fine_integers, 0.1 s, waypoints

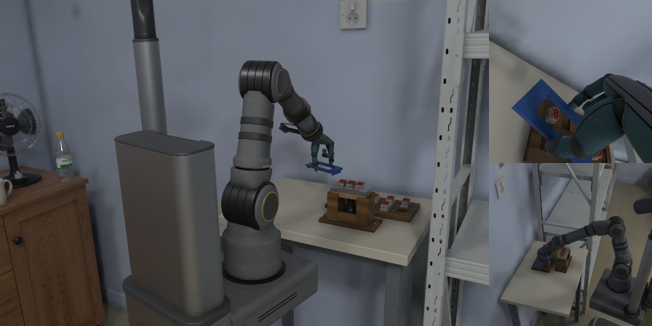R 512 119 128, 3 -2 -100, 98 -21 4, 30, tips 12 10 105, 13 67 105, 6 38 52. Base. Camera -632 -666 545, 69 67 -28, 69 -72 -4
51160,11900,12783,24170,19522,238,2984,1234,984,10459,1272,6661,10519,567,3795,5231,0,0,0

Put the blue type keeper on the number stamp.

49209,8154,13910,22864,20798,274,1483,1356,3058,10143,1481,4795,10188,567,3798,5222,-15,1,0
